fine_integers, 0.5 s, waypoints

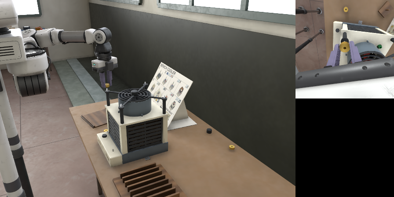R 555 134 309, 0 0 -100, 94 33 0, 25. Base. Camera 248 -990 725, 38 83 -40, 90 -43 -2
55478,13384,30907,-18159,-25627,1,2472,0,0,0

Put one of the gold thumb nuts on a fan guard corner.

55488,13387,29624,-18167,-25615,4,1429,19,20,0
